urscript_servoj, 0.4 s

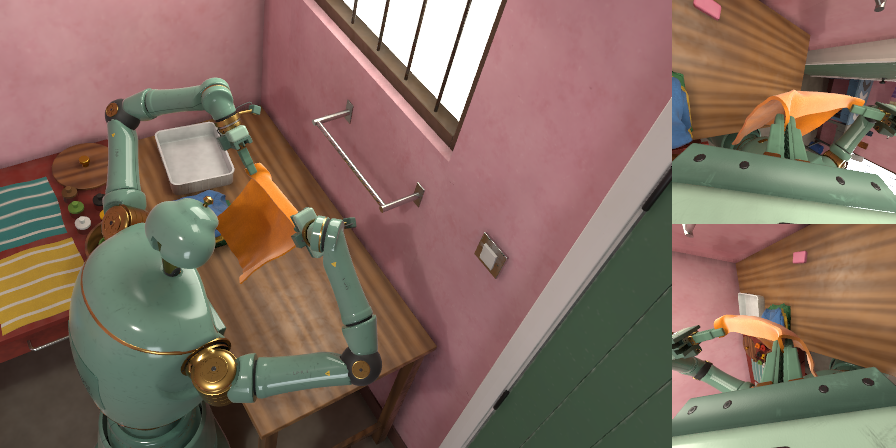R joints 114 35 -54 110 -101 100 49, 438 -38 427, 15 65 -74, 13 -76 -64, 3. L joints 148 65 -98 108 -69 93 18, 438 203 421, 14 -63 -76, -13 -77 62, 3. Torso joints 222. Base. Camera -169 -821 1672, 43 47 -77, 82 -56 12
servoj([1.9858, 0.6056, -0.9376, 1.9136, -1.7588, 1.7529, 0.8608]) # right
rq_move(248) # right
servoj([2.5851, 1.1272, -1.7117, 1.8896, -1.2112, 1.6248, 0.3176]) # left
rq_move(248) # left
set_torso([0.222])
set_base([0.000, 0.000, 0.0000])

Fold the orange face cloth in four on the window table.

servoj([1.9019, 0.7077, -0.9311, 1.9611, -1.6731, 1.8010, 0.7847]) # right
rq_move(255) # right
servoj([2.5411, 1.1072, -1.7105, 2.0317, -1.1896, 1.5166, 0.5450]) # left
rq_move(255) # left
